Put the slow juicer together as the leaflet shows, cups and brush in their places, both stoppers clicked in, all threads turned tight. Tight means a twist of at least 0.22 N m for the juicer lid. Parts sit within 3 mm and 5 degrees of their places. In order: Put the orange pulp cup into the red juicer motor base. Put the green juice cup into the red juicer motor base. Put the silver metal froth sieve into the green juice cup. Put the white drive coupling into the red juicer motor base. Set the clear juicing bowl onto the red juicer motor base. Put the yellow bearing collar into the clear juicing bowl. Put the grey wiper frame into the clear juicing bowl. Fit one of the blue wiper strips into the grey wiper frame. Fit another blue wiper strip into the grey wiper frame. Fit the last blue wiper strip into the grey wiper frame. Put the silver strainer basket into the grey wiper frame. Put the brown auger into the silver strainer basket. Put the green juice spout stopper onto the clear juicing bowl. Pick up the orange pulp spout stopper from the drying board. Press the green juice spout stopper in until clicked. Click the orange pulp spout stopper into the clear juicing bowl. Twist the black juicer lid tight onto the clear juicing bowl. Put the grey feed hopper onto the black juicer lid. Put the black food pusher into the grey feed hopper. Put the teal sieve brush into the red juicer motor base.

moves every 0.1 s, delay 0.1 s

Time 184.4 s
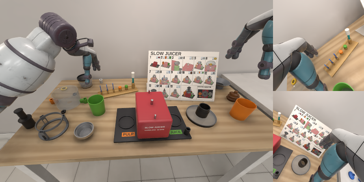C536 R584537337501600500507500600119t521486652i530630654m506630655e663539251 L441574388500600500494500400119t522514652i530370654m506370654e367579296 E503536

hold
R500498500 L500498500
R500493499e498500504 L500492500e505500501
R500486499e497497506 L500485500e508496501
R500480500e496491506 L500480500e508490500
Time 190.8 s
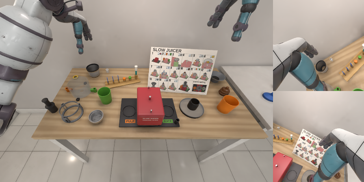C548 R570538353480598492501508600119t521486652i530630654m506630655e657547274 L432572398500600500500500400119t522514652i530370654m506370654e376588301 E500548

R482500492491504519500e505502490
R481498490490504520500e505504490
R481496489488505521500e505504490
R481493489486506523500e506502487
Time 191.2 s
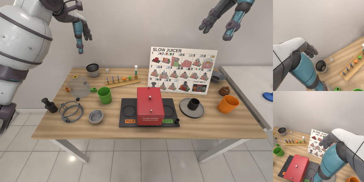C548 R561538349455587482502522598119t521486652i530630654m506630655e659548271 L432572398500600500500500400119t522514652i530370654m506370654e376588301 E500548

R481490490484507525500e507502485
R482486490482508526500e507502485
R483484490480509526500e505503488
R484480491477509527500e505504488
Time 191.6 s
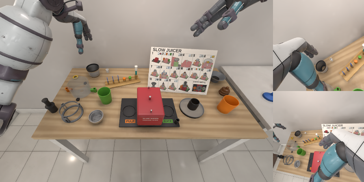C548 R552533344426560471500544590119t521486652i530630654m506630654e661549266 L432573398500600500500500400119t522514652i530370654m506370654e376588301 E500548

R486477493474510528500e505503487
R488475495471510528500e505502487
R490475497468510528500e505503487
R492476500464510528500e504504489
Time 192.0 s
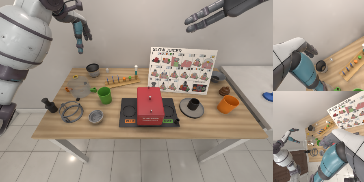C548 R544521340406514469489572569119t521486652i530630654m506630654e663551261 L432572398500600500500500400119t522514652i530370654m506370654e376588301 E500548

R494478502460509527500
R496481505457508527500
R498484508454506526500
R500488511451504525500
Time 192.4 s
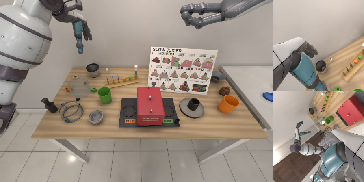C548 R541509342408463490462589524119t521486652i530630654m506630654e665552256 L432572398500600500500500400119t522514652i530370654m506370654e376588301 E500548

R502493513449503525500
R504498516448501524500
R506502519448500524500
R510506523448500524500
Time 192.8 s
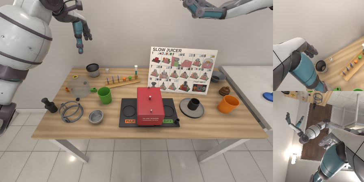C548 R542504349427441533432564466119t521486652i530630654m506630654e665555254 L432572398500600500500500400119t522514652i530370654m506370654e376588301 E500548

R515510528449501524500
R522513533452504524500e503500489
R530517538455507524500e504498487
R539522542459511522500e504498486
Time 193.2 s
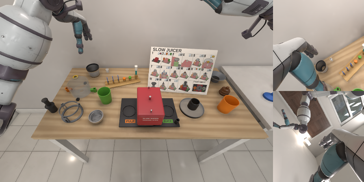C548 R550509363448460575418499442119t521486652i530630654m506630654e666556250 L432572398500600500500500400119t522514652i530370654m506370654e376588301 E500548

R548528545462515520500e505497484
R557532545464519518500e505494483
R564538541466521514500
R567542533468522511500
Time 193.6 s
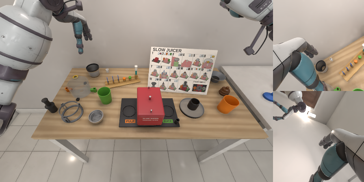C548 R571521382473498596418447476119t521486652i530630654m506630654e668554244 L432572398500600500500500400119t522514652i530370654m506370654e376588301 E500548

R566545524470521509500
R564547516471520507500e504492483
R560546508471518506500e503493486
R555547499471516506500
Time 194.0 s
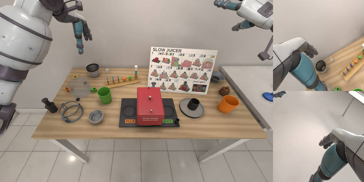C548 R600542393499540592428436527119t521486652i530630654m506630654e670550237 L432572398500600500500500400119t522514652i530370654m506370654e376588301 E500548

R549545491473515506500
R544541485474513505500
R537538480475511505500
R531534477476510506500
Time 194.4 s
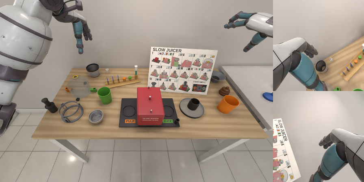C548 R622563389511573568443449564119t521486652i530630654m506630654e671545231 L432572398500600500500500400119t522514652i530370654m506370654e376588301 E500548

R526530475477508505500
R522525474479506505500
R518521474481506505500
R514518475483505505500
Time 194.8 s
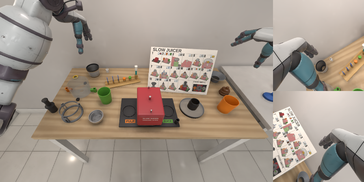C548 R633577377510592539456469584119t521486652i530630654m506630654e672541226 L432572398500600500500500400119t522514652i530370654m506370654e376588301 E500548

R511514476484504505500
R509511478486503504500
R507508480487502504500
R505506482489501503500
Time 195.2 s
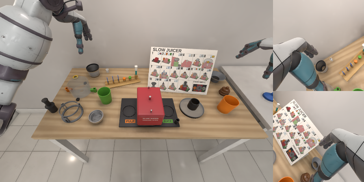C548 R638584366505599516463487592119t521486652i530630654m506630654e672537224 L432572398500600500500500400119t522514652i530370654m506370654e376588301 E500548

R504504485491501503500
R503503489493501502500
R502502492495501502500
R501502495497501501500
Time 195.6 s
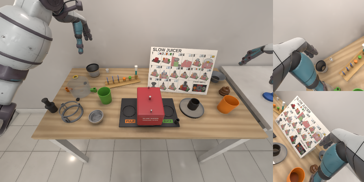C548 R640586358501600503465498594119t521486652i530630654m506630654e672536223 L432572398500600500500500400119t522514652i530370654m506370654e376588301 E500548

R500501497
hold
hold
hold
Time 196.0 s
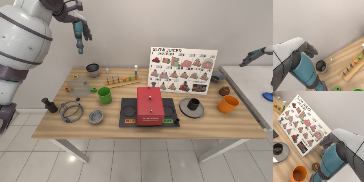C548 R640587357500600500466500594119t521486652i530630654m506630654e672536222 L432572398500600500500500400119t522514652i530370654m506370654e376588301 E500548

hold
Ri501500500
Ri502500500m502500500
Ri503500500m503500500
hold
Ri502500500
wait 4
Li501500500
Li502500500m502500500
Li503500500m503500500
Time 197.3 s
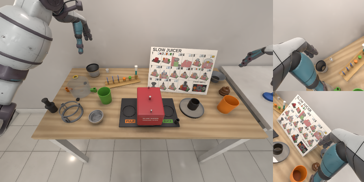C548 R640587357500600500466500594119t521486652i534629654m509630654e672536222 L432572398500600500500500400119t522514652i530371654m506370654e376588301 E500548

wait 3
Li501500500
hold
R500505500t500503501i500494501m500496500 L502505497t500497501i500506501m500503500
R500515500t500506501i500492501m500493500 L505513493500502500500t500494501i500508501m500507500
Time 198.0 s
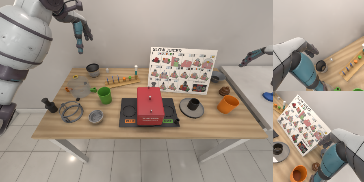C548 R640587357500600500466500594119t521486652i534629654m509630654e672536222 L432572398500600500500500400119t522514652i534371654m509370654e376588301 E500548

R500528500t500509501m500490500 L509524487500503500500t500491501m500510500
R500540500i500495500m500495500 L513534481500504500500i500505500m500510500
R500548500t500505500i500496500m500495500 L515541476500505500500t500495500i500504500m500505500
R500551500500500500500t500503501i500499500m500498500 L516544475499505500500t500497501i500501500
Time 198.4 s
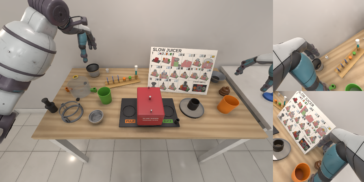C548 R640601357500600500466500594105t522496653i534620655m509621654e672537222 L437584391500600501495501400103t522504653i533380655m509381654e374594296 E500548

R500550500t500515502i500494501m500492500 L517544475499505500500t500485502i500506501m500506500
R500549500t500502500i500498500m500498500 L517544475500505500500t500499500i500499500m500501500
R500543499500500500500t500506500i500497500m500497500 L516544476500505500500t500491500i500505500m500505500
R500532499t500515500i499492501m500491500 L514544478499505500500t500507498i500498499m500498500
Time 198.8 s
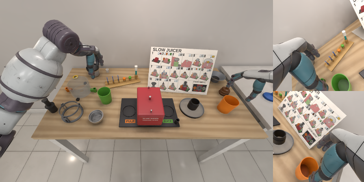C548 R640622357500600500466500594092t522504654i534615655m509616654e672541225 L444603380500600501488501401093t522497654i533383655m509385654e372605285 E500548

R499519500t500496499i500501499m500501500 L511544482499504499500t500499500i500501500m500501500
R499508500i500503499 L507544489t500505499i500498500m500497500
L503539496500501500500
L501530499
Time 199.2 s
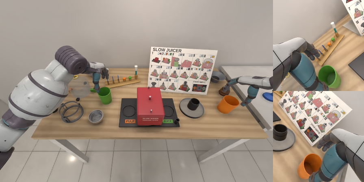C548 R640629357500600500466500594094t521502654i533615655m509616655e672544226 L448622374500600500483500401095t522499653i533384655m509384654e371613274 E500548

L500519500e497503492
L500509500t500501500
hold
L500500500
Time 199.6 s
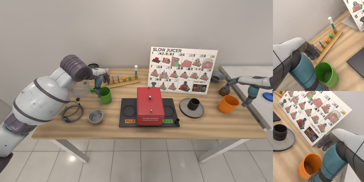C548 R640629357500600500466500594097t521499653i533616654m509617654e672544226 L448629374500600500483500402098t521501653i533383655m509383654e370616271 E500548

hold
R501504499
R503511498
R503517498
R502520499
R501520499
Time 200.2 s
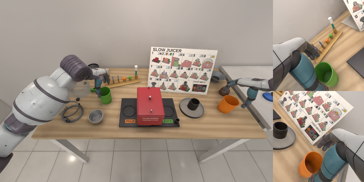C548 R641633356500600500466500594097t521499653i533616654m509617654e672545226 L448629374500600500483500402098t521501653i533383655m509383654e370616271 E500548

R500518500
R499513500
hold
hold
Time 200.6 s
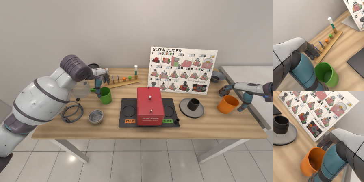C548 R641640356500600500466500594097t521499653i533616654m509617654e671548228 L448629374500600500483500402098t521501653i533383655m509383654e370616270 E500548

hold
hold
Rt500502500i500497500m500498500
Rt500506500i500494500m500495500
Rt500509500i500491500m500491500
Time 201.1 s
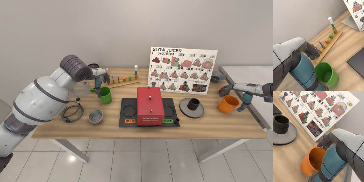C548 R641640356500600500466500594095t521500653i533615654m509616654e671548228 L448629374500600500483500402098t521501653i533383655m509383654e370616271 E500548

Rt500511500i500490500m500490500
Rt500511500i500489500m500489500
Rt500504500i500494500m500495500
Rt500498500i500501500m501500500
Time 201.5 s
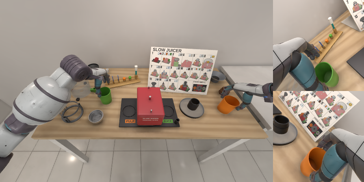C548 R641640356500600500466500594075t521510653i534605654m509604655e671548228 L448629374500600500483500402098t521501653i533383655m509383654e370616271 E500548

Rt500506500i500497500m500499500
Rt501514500i500494500m500495499
Rt501519499i499491500m500492499
R500498500i499491500
R500489500t501518499i499489500m500491499
R499478500t501517499
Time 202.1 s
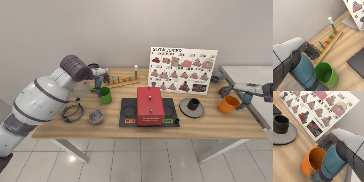C548 R641640356500600500466500594073t521511653i534605655m509604654e671548228 L448629374500600500483500402098t521501653i533383655m509383654e370616270 E500548

R493470500
R483468499m500492499
R469471499
R458475499
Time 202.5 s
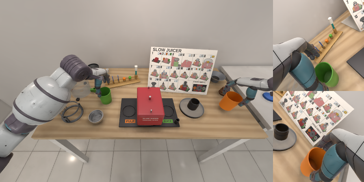C548 R637629356500600500466500594073t522511653i534604655m509603654e672544226 L448629374500600500483500402098t521501653i533383655m509383654e370616271 E500548

R451478498
R450477499
R450478498
R450478498
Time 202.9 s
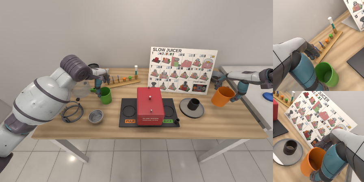C548 R618619355500600500466500594073t521511653i534604655m509603654e672546228 L448629374500600500483500402098t521501653i533383655m509383654e370616271 E500548

R450478498
R450478498
R450478499e492531526
R450478499
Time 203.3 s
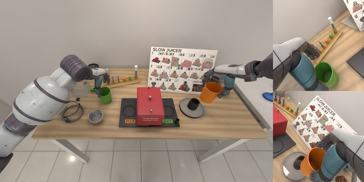C548 R596609354500600500466500594073t521511653i534604655m509603654e670554235 L448629374499600500483500402098t521501653i533383655m509383654e370616271 E500548

R450478498499499500500
R450478498
R449482498
R448485498
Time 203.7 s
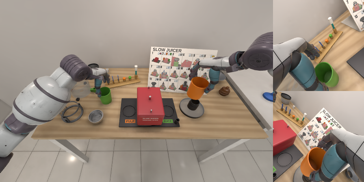C548 R575600354500600500466500594073t521511653i534604655m509603654e664568250 L448629374499600500483500402098t521501653i533383655m509383654e370616271 E500548

R446487498
R446490498
R446494498e467519547
R446496498e464516546
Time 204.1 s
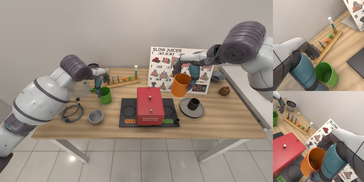C548 R552594353500600500466500594073t521511653i534604655m509603654e652579270 L448629374499600500483500402098t521501653i533383655m509383654e370616271 E500548

R445498498e461516545
R445499498
R445500498
R446500498
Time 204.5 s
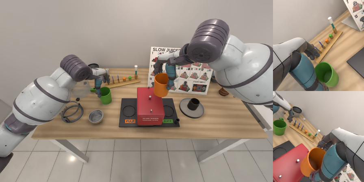C548 R529593352499600499466500594073t521511653i534604655m509603654e635586290 L448629374499600500483500402098t521501653i533383655m509383654e370616271 E500548

R446501497
R446503497
R447508498e454507528
R451514498
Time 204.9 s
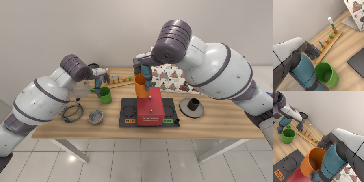C548 R505594351500600499466501594073t521511653i534604655m509603654e615591305 L448629374499600500483500402098t521501653i533383655m509383654e370616271 E500548

R463524499501499500500
R477534498
R491541499
R499544500e507519483
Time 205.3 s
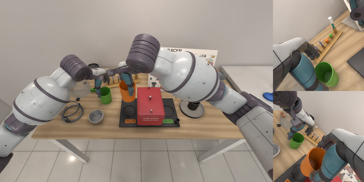C548 R489604351500600500465500594073t522511653i534604655m509603654e602597310 L448629374500600500483500402098t521501653i533383655m509383654e370616270 E500548

R501545500e510518482
R501543500e508518482
R500536499e506516485
R501526500e504510489
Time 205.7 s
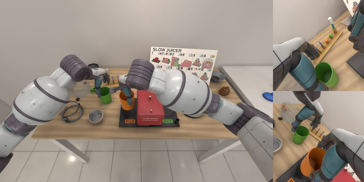C548 R488623351500600500465500594073t522511653i534604655m509603654e604605303 L448629374500600500483500402098t521501653i533383655m509383654e370616270 E500548

R501514500t502518499e502505494
Re501502497
hold
R500500500500501500500
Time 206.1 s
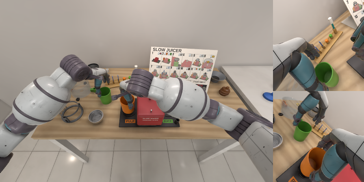C548 R488630351500600500465500594073t522511653i534604655m509603654e605608300 L448629374500600500483500402098t521501653i533383655m509383654e370616271 E500548

hold
hold
R501503500 L497507500
R502507501 L495515501500500499500
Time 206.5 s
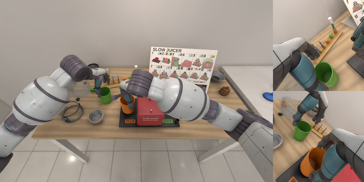C548 R488630351500600500466500594073t522511653i534604655m509603654e605608300 L448629374500600500483500402098t521501653i533383655m509383654e370616270 E500548

R502509502500500501500 L496520501
R501508502 L499519500
R501509501 L500518500
R501510500500500501500 L500516500
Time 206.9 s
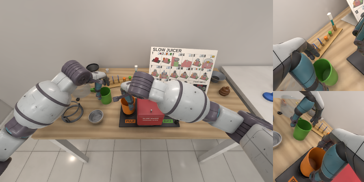C548 R489633351499600500466500594073t522511653i534604655m509603654e606610298 L447636374500600500483500402098t522501653i533383655m509383654e370618267 E500548

R501510500 L500510499
R500509500
R500505500
R500502500
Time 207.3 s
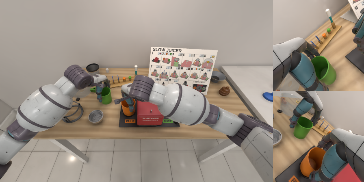C548 R489638352498600500466499594073t522511653i534604655m509603654e607611296 L447640374500600500483500402098t522501653i533383655m509383654e370619265 E500548

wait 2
Rt500509500i499495500m500496500 Lt500495500i500502500m500504500
Rt500501500i500499500m500499500 Lt500492500i500505500m500507500
Rt500499500i500501500m500501500 Lt500489500i500509500m500510500
Lt500489500i500510500m500510500
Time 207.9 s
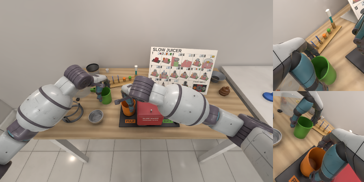C548 R489638352498600500466499594074t522510653i534605655m509604655e607612296 L447640374500600500483500402091t522497653i533385655m509386654e370619265 E500548

Rt500499500i500501500m500501500 Lt500489500i500510500m500511500
Ri500501500m500501500 Lt500501500i500509500m501500500
Rt500495500i500505500m500506500 Lt500495500i500500499m500501500
Rt500492500i500508500m500509500 Lt500487500i500501500m500504499
